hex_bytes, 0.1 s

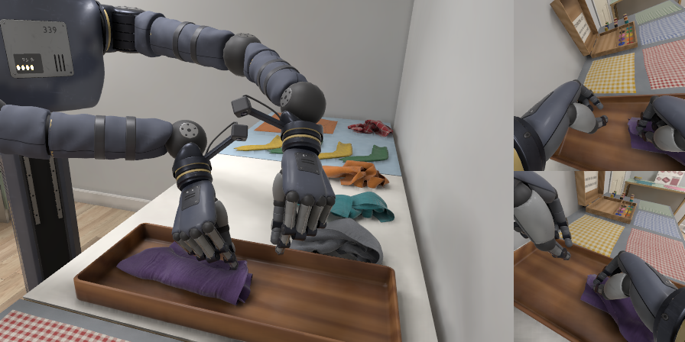R -28 342 516, 49 87 -9, -18 0 -98, 0, tips 12 39 125, 17 50 125, 6 45 63, -10 43 56, -22 42 51. L 42 282 483, -22 97 -12, -21 8 98, 6, tips 15 -32 124, 16 -62 125, 6 -44 75, -10 -40 66, -22 -39 60. Base. Camera 401, 1 34 94, 100 -4 0

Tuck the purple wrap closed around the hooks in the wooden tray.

800800800800800800FFF800800800800800800800800800800800800800800800800800800800800800EFC800800800800800800800800800800800800800800800800800800
